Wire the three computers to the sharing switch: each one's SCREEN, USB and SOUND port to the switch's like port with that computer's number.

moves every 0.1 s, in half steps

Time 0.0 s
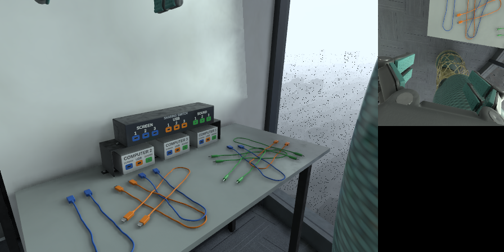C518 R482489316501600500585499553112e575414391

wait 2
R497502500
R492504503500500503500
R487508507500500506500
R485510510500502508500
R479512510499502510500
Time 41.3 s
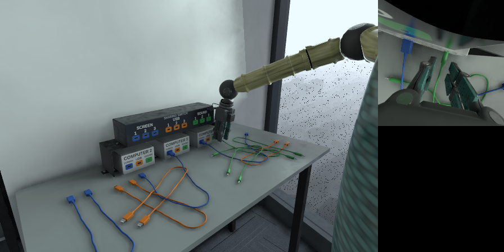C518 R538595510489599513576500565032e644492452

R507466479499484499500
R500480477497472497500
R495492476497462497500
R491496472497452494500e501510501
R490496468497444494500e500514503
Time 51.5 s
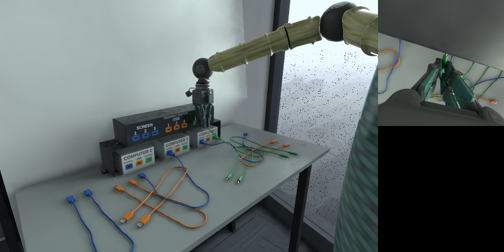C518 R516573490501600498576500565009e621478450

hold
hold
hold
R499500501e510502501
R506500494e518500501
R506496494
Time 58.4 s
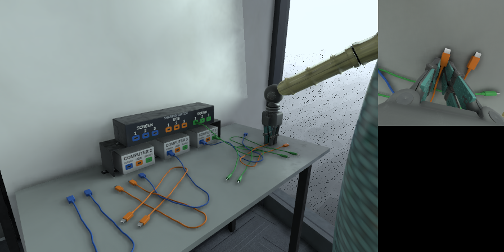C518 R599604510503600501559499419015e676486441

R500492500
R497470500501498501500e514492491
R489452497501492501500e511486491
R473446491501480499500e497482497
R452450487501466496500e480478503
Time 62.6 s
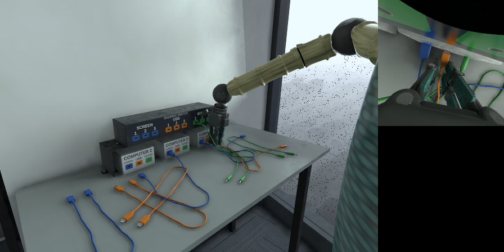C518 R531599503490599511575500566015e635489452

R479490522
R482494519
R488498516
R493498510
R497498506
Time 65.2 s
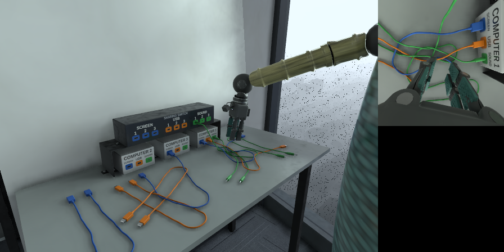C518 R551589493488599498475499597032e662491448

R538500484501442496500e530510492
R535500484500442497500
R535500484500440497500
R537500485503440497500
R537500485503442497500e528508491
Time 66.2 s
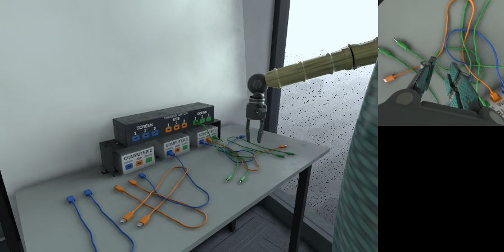C518 R572589485498600492402500518032e677495442

R537500485504440499500e529504487
R537498485504440499500e535504484
R535498484503442500500e535508484
R535500484503442500500e532510484
R535504487501442499500e532510484
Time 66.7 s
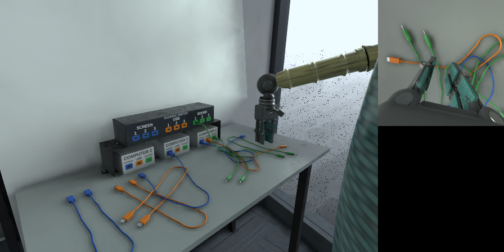C518 R582590481502600496408500461032e687497438

R534510488501444499500
R531516485503448500500
R529522487501452501500
R527526490501456501500
R520524491500466500500
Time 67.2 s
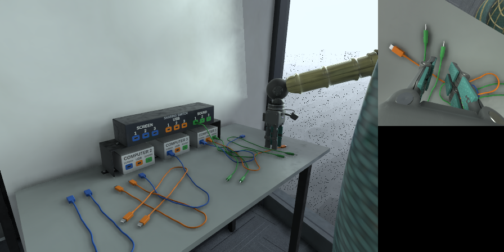C518 R591595478502600498437500423032e695500433

R513518493501478499500
R506508497501488499500
R501502499500496500500
hold
hold
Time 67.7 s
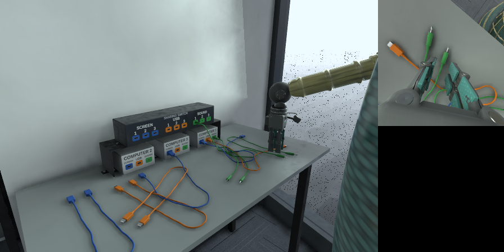C518 R593597477503600498446500416032e696501433

hold
R497514497500502500493e497510503
R497530497
R499532499
R499526499
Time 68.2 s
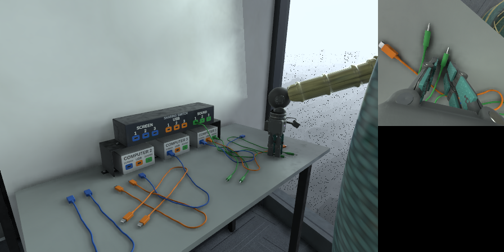C518 R593603477503600498445500417025e695502434

R500514497
R499504499
hold
hold
hold
R500504500500500500490
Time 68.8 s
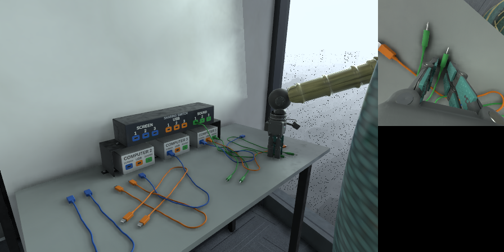C518 R592604476502600498445500417025e695503434

R500504500500500500490
R499504499499500499490
R500502500500500497485
hold
hold
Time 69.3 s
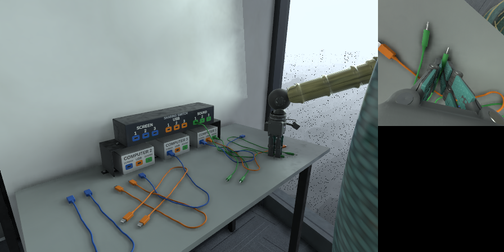C518 R592604476503600498445500416009e694503434

R500492500
R499472499
R494454494500506500500
R490450487500518500500
R483450480499530499500e501492499
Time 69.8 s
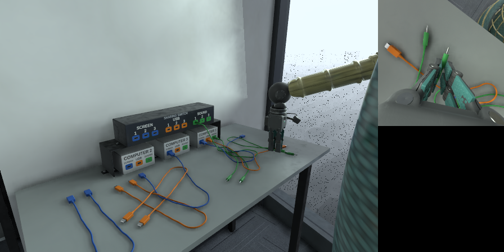C518 R591596475502600499440500420009e696500433

R476452476497540500500
R471452469497548500500
R467446465499556499500
R464442462496558499500
R465442464496558499500
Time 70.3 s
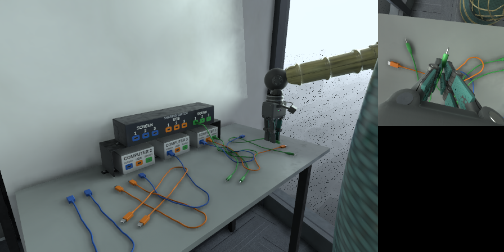C518 R583582467502600496410500456009e693495433

R467444465496560499500e487484504
R465442464496560501500e490482502
R465444461496558501500e492476500
R465442464497558500500e487474502
R461446465496560501500
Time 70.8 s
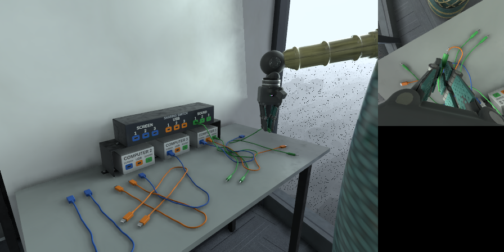C518 R574566457499600493401500512009e690489434

R457452467496560501500
R450462468496558501500
R439472471496558501500e461474515
R430484474497560503500
R423496479497560503500
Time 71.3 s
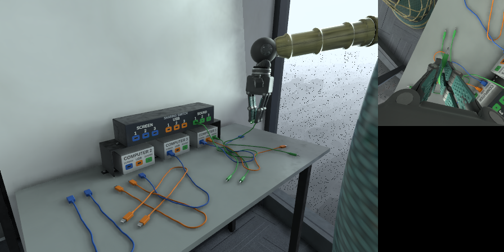C518 R559557449494600492423500564009e680481437

R415506482497558503500
R406514482497558503500e420476525
R402516483499560504500e416480524
R404518485499560504500e411478520
R404518485499558504500e406478517
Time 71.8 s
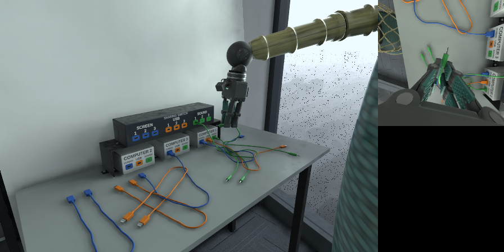C518 R534560445489599496469500595009e657473444

R404518485499558504500e404476513
R404520485500560506500e400476509
R402522486501560504500e395478505
R401532487501558504500e387486502
R398548490500558503500e380496501
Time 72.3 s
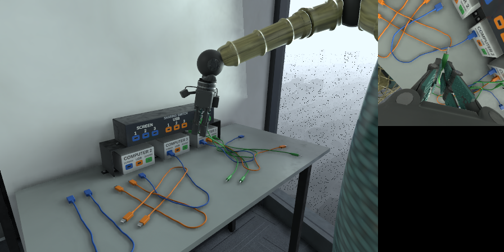C518 R507567442486599504525500597009e628467446

R401564493500554503500e377508498
R405576497501550504500e381520496
R414582500501544504500e388530495
R424582501501540504500e397534492
R434576503503534503500e411538492
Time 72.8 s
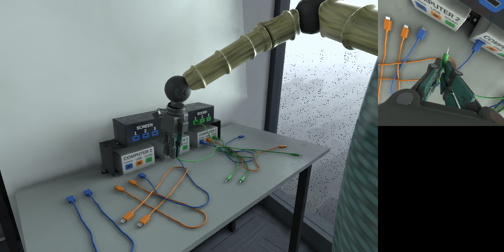C518 R483587441488599510566500576009e595473445

R446570504501526501500e425538491
R458558509501518501500e445536494
R468538519501510501500
R479518519501504501500
hold
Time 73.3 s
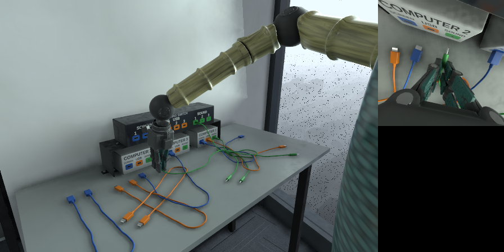C518 R472600444489599513576500565009e581482443

R499500501
hold
hold
hold
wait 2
R501500501
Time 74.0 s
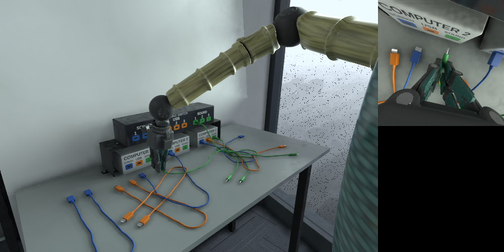C518 R471600444489598513576500565009e581482443

hold
hold
hold
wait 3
R493500507
R486502517
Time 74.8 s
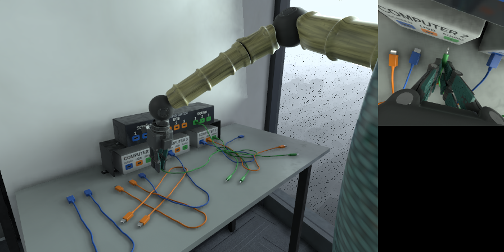C518 R471600446489598513576500565009e581482443

R486502517
R489500514
R490498510
R490498507e499510501
hold
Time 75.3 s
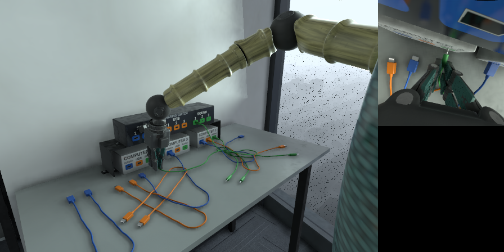C518 R468601449489599513576500565009e579484443

hold
hold
R494490509
R489482514
R485484519
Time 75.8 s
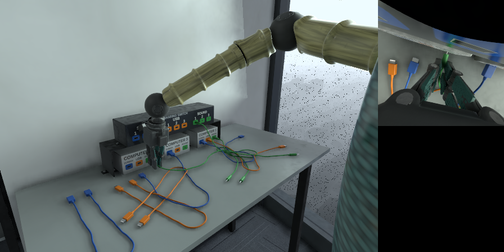C518 R467599450490599512576500565009e579485443

R483490520
R486494517
R492498511
R494498509
R499496504
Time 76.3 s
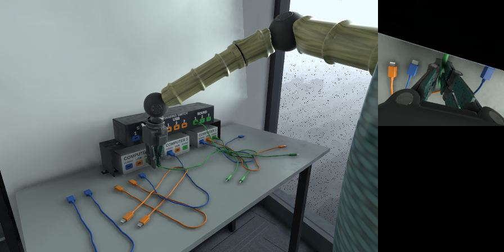C518 R466599451490599512576500565009e578485443

hold
R500496503
hold
hold
R499496501501500501523
R500492500
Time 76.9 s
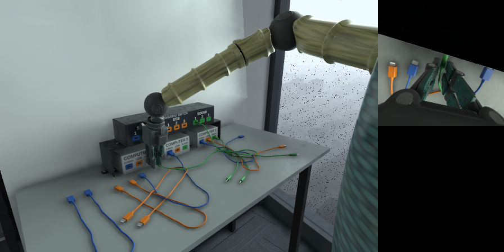C518 R466599451489599513576500565026e578485443

R506482494
R510470487e514478500
R507460479499502499500e513478498
R501460473497504497500e503478494
R491474469494508494500e489488492
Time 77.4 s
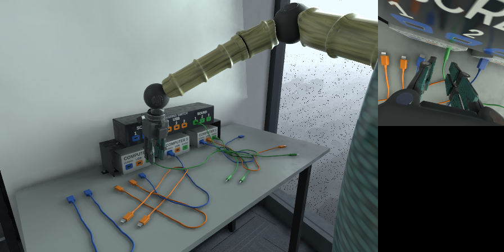C518 R467590446490599512577500563032e580479442

R481486468491510494500e473500491
R480498466490508493500e470508491
R480504466490508493500e467512491
R478518465490510493500e464522491
R477532464490510493500e462530491
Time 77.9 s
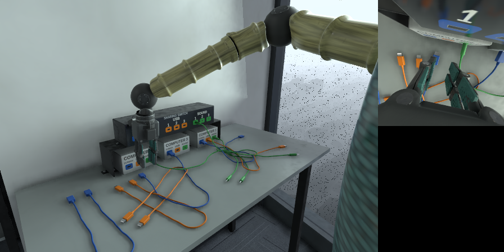C518 R461592437497600503583500556032e572481440

R481538471491508494500e467532493
R487528479494506497500e479522496
R496516490e489510497
Re497504500
hold
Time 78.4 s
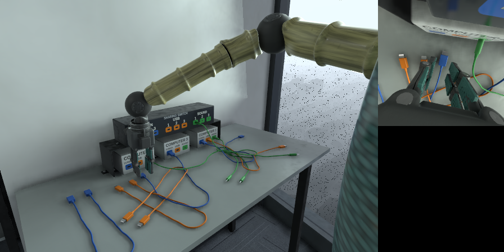C518 R459597433500600500585500553032e567487439

hold
hold
R501516499501494499500
R504530499501488499500
R503534497500490500500
R501528499
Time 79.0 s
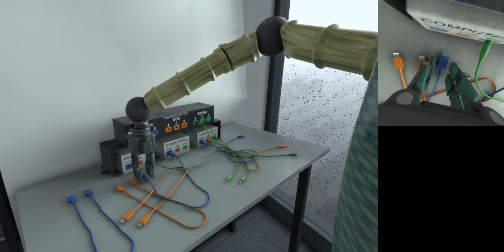C518 R459603433500600500582500558032e566489439

R500516500
R500506500
Re503508503
hold
hold
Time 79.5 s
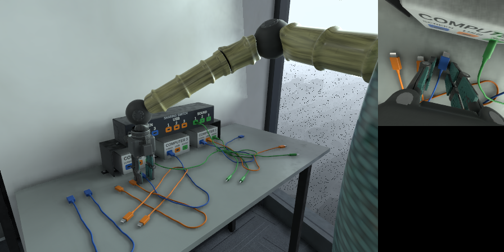C518 R460604433501600500581499558032e566491439

hold
R500506500500500500467
hold
hold
hold
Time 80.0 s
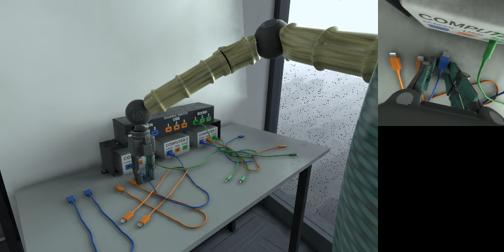C518 R460604433501600500581499558029e566491439

hold
hold
R499502499
R500482500
R503460503
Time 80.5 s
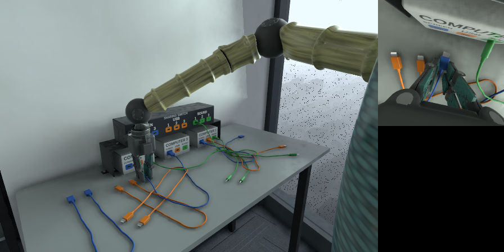C518 R460602433501600500581499558018e566490439

R516440512503498503500e531466508
R530436524503496503500
R539436535503496503500
R543440539503494503500e560460513
R546440539504494501500e562466513
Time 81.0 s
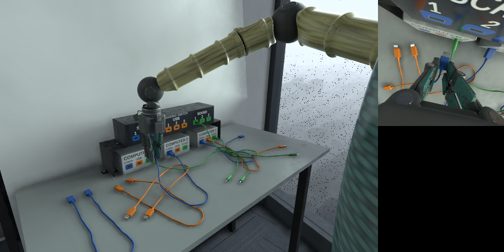C518 R469585441497600503579500562018e579479442

R546442539506496503500e561468512
R542446538504496504500
R535452536503494503500
R516470535
R496486533
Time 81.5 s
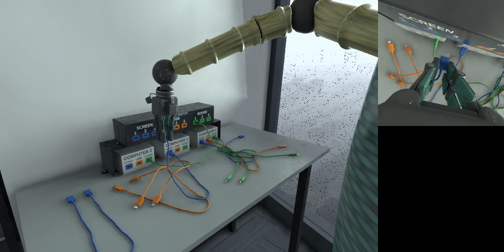C518 R477573451495600506576500564018e592472444

R490498519501500499500
R496500504
hold
hold
hold
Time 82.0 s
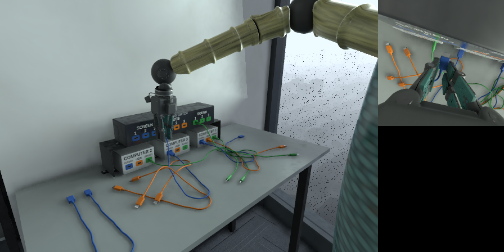C518 R477573453495600506577500564018e591472443

hold
hold
hold
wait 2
R492500509500498500500
R483500517e490514502
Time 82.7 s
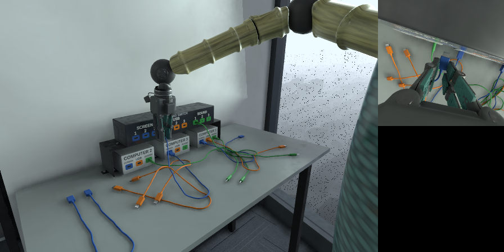C518 R475573454495600506576500565018e591472443

R483500517e492516503
R489500514
R490500510
R492500509
hold
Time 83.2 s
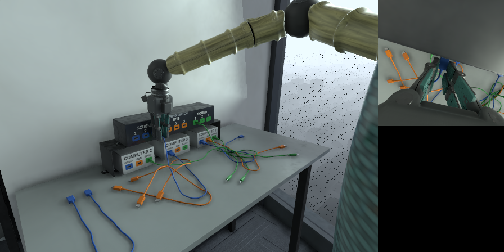C518 R473573457496600506576500565018e588475444

R496500504501500501500
hold
hold
R487498513
R481496523
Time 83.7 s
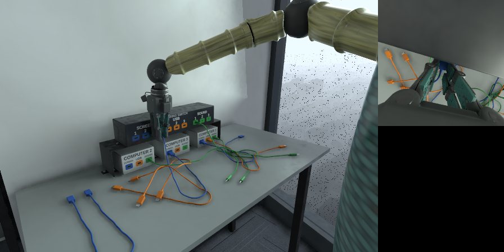C518 R472573458496600505576500565018e588475444

R483498520
hold
R490500513
R496500507
R497498506
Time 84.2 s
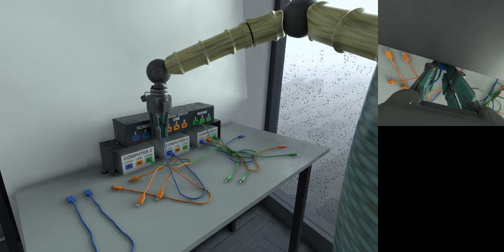C518 R472573458496600505576500565018e587475443

R496498504
hold
hold
R497498503501498501514
R500496500
R506482491e511490500
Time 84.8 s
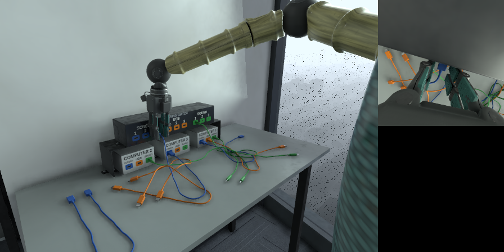C518 R472573458495600506576500565032e587474443

R510464487e518482498
R508456483500496500500e517478497
R504464479499492499500e508484497
R494478477497484497500
R485490475497478497500
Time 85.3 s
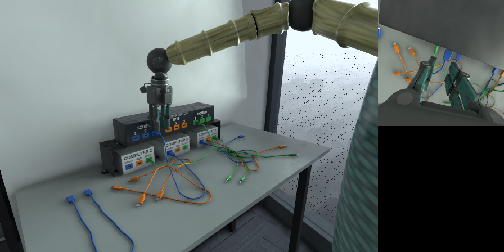C518 R473564453495600505571500571032e590470443

R481496471497472494500
R480500466496470493500
R481500471497472494500e477514498
R484502476497476497500
R483514472497472494500
